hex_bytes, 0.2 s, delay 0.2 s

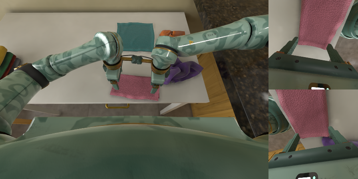R 96 452 214, -1 100 -4, 11 4 99, 92. L -80 450 234, 0 100 -3, -10 -3 -99, 92. Base. Head 0 69. Camera 1291, 0 93 36, 100 0 0

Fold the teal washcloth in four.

8018ED79B7E88017C78607CF72D79C7FC8017C68B9800800800800800
